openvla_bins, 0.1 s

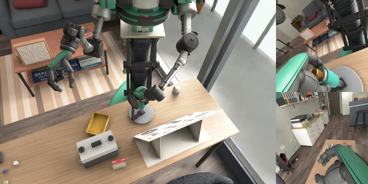R -276 -20 765, 31 94 14, -89 34 -31, 27, tips 15 26 125, 24 67 126, 7 68 126, -10 40 66, -21 39 59. L 25 44 1151, -5 58 81, 64 64 -42, 39, tips 15 -19 124, 24 -74 125, 6 -73 125, -10 -42 56, -22 -42 51. Base. Camera 1109, 4 -59 -80

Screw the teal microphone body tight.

128 128 128 128 128 128 73 128 128 128 128 128 128 128 128 128 128 128 128 128 128 128 128 128 128 128 128 128 65 128 128 128 128 128 128 128 128 128 128 128 128 128 128 128 128 128 128
